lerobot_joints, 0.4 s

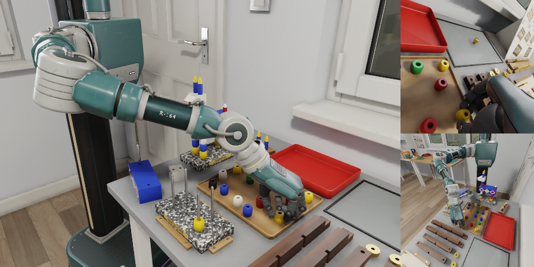R joints 90 32 -109 71 82 -36 22, 707 -102 28, 1 1 -100, 91 41 1, 16, tips 15 31 124, 23 62 125, 6 62 125, -10 40 65, -21 39 58. Torso joints 565. Camera 876 -627 457, -53 74 -41, 82 58 -1
{"j1.pos": 90.1, "j2.pos": 31.8, "j3.pos": -109.2, "j4.pos": 70.6, "j5.pos": 82.5, "j6.pos": -35.8, "j7.pos": 22.4, "grip.pos": 16, "thumb_x.pos": 15.3, "thumb_y.pos": 31.4, "thumb_z.pos": 123.9, "index_x.pos": 23.4, "index_y.pos": 61.8, "index_z.pos": 124.8, "middle_x.pos": 6.1, "middle_y.pos": 62.1, "middle_z.pos": 124.9, "ring_x.pos": -9.8, "ring_y.pos": 40.5, "ring_z.pos": 64.7, "little_x.pos": -21.5, "little_y.pos": 39.3, "little_z.pos": 58.4, "t1.pos": 565.3}

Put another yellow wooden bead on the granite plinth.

{"j1.pos": 91.4, "j2.pos": 32.8, "j3.pos": -108.6, "j4.pos": 72.0, "j5.pos": 82.8, "j6.pos": -37.2, "j7.pos": 22.4, "grip.pos": 1, "thumb_x.pos": 15.5, "thumb_y.pos": 40.4, "thumb_z.pos": 121.3, "index_x.pos": 22.8, "index_y.pos": 57.4, "index_z.pos": 123.9, "middle_x.pos": 5.6, "middle_y.pos": 56.1, "middle_z.pos": 122.6, "ring_x.pos": -9.7, "ring_y.pos": 40.3, "ring_z.pos": 60.6, "little_x.pos": -20.3, "little_y.pos": 39.2, "little_z.pos": 54.5, "t1.pos": 565.4}
